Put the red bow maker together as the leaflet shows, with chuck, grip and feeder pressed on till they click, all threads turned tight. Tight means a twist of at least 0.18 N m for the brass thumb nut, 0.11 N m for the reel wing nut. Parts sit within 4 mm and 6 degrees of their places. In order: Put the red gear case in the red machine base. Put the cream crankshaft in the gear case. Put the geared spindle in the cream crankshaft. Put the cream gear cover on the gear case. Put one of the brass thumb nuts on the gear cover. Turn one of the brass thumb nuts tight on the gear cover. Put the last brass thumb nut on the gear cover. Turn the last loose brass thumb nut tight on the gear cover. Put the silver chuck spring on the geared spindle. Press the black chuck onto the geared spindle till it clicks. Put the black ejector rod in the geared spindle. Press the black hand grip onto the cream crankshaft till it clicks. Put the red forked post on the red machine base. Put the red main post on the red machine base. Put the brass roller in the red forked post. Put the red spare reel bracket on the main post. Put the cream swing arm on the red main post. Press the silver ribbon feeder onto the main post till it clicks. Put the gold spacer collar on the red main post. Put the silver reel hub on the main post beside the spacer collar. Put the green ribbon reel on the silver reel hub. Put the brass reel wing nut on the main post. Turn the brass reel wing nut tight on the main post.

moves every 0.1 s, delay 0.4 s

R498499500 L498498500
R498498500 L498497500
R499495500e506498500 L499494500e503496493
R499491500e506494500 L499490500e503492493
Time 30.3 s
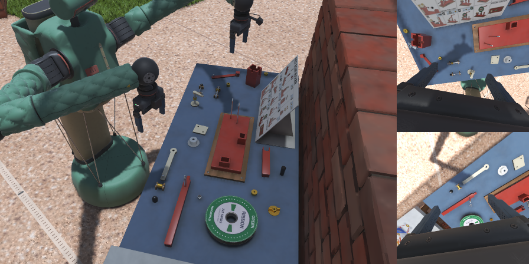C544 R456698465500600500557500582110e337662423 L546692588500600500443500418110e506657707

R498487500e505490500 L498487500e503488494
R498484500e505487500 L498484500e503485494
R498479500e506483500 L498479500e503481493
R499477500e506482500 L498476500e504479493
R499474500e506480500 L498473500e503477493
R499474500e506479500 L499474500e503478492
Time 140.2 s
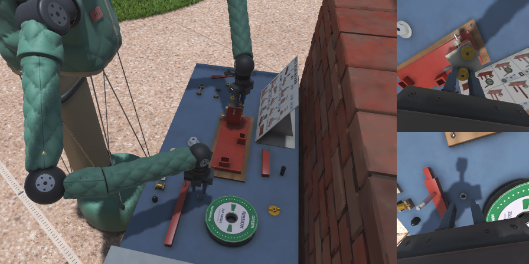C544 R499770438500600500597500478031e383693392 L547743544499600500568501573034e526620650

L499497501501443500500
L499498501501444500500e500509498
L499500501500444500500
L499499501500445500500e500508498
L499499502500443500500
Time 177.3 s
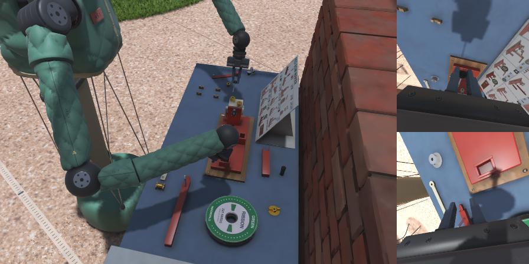C544 R506752462474593526587534464031e401704403 L550744588490591459598501478016e497636708

R472509465482493497500
R474510468482493498500
R476511470482493497500e489487489
R478512474482494497500e491490492
R482513478482494497500e495495496 L499499500
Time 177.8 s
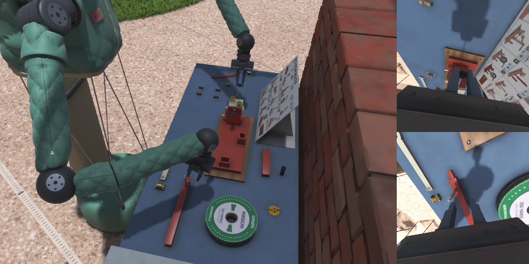C544 R491757442478597493593518467031e388693392 L551743582491591459598500478016e500637704

R486515483482493497500
R490516488486494498500
R494516491491496499500
R497511494
R499504498499500499500
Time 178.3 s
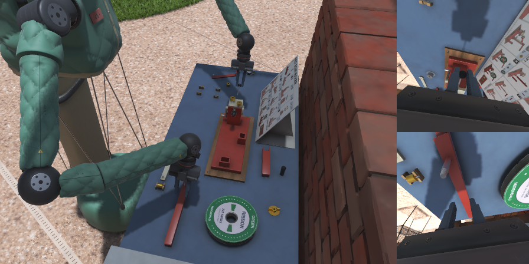C544 R481764429485591462596505474031e382688387 L551743582491591459598500478016e500637703

hold
hold
hold
R499499500
hold
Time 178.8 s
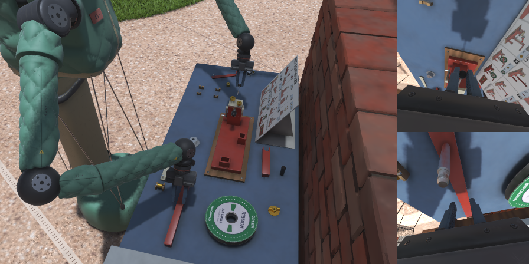C544 R479770425489587451598500478031e381689388 L551744582491591459598500478016e500637703

R500499501 L500499502
R500499501
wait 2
L499505500
L498512499
L498515499
L498513498
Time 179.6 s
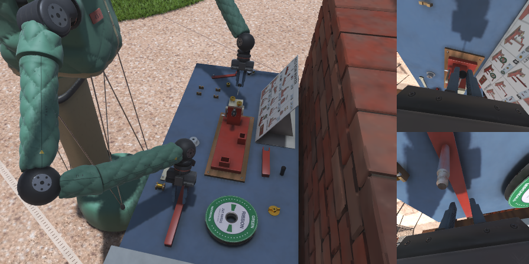C544 R479770425489587451598500478031e381689388 L552744582491591459598500478016e500637704

L498507495
L497503493e508503488
L497500492
L497499493
L498498496
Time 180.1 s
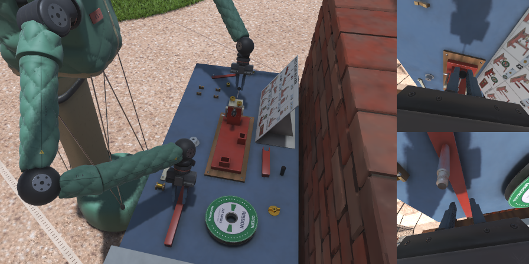C544 R479770425489587451598500478031e381689388 L551749581491591459598500478016e501640702

hold
L499498500
hold
L499499497
L495499483
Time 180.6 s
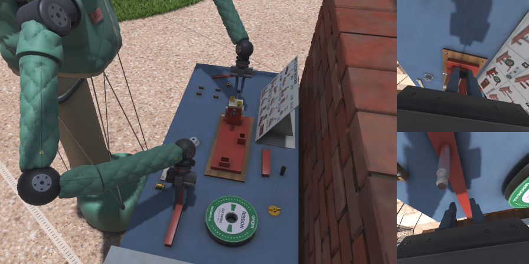C544 R479770425489587451598500478031e381689388 L550751578491591459598500478016e503640699

L492498469
L491498467e516505474
L494499475e513503478
L495499485e508503486
L496498491e506503489
hold
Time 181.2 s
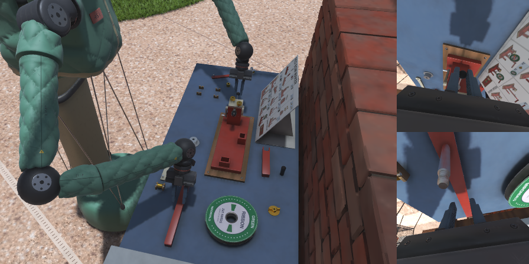C544 R479770425489587451597500478031e381689388 L549750569491591459598500478016e507641693

L499498500
hold
hold
L499499501499499500512
hold
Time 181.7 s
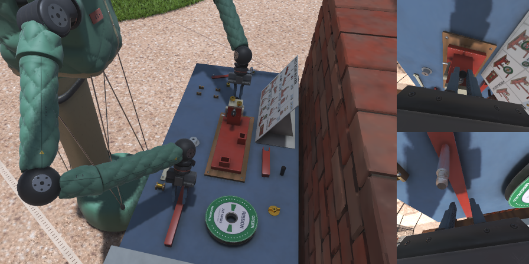C544 R479770425489587451598500478031e381689388 L547751563491591459598500478016e509641689

L499498501500500500500
hold
L500494503
L501485508500501500500
L504478511501505498500
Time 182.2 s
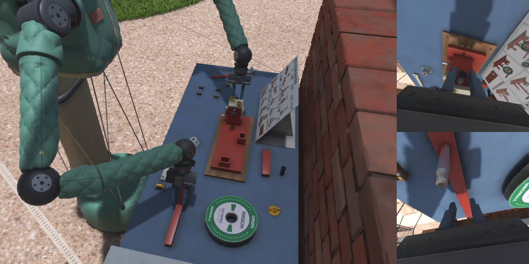C544 R479770425489587451598500478031e381689388 L547751563491590458598500479028e509641690

L507478510503511494500
L511482502505515492500
L514486491506516492500e516490475
L515491480506517492500e520493466
L516494473505517492500e521495461
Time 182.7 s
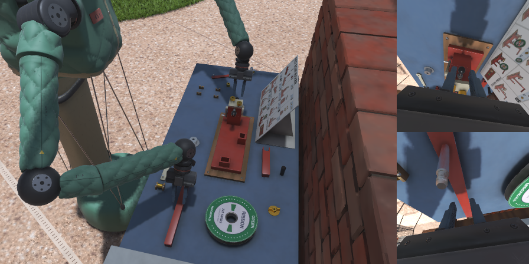C544 R479770425489587451598500478031e381689388 L548745566491591460597498474028e508639692

L516498468505517492500
L517499466505516491500
L516500464505516491500
L516501461505516492500e519501445
L515503459505516492500
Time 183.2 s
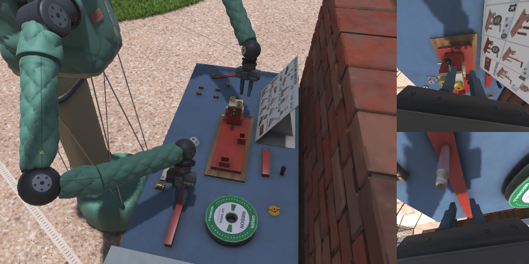C544 R479770425489587451598500478031e381689388 L557740557494596471583489446028e515633681

L516504456505517491500
L516506456505516491500
L516506455505516492500e509507439
L515507453505516491500e507508435
L516507452505516491500e503510437
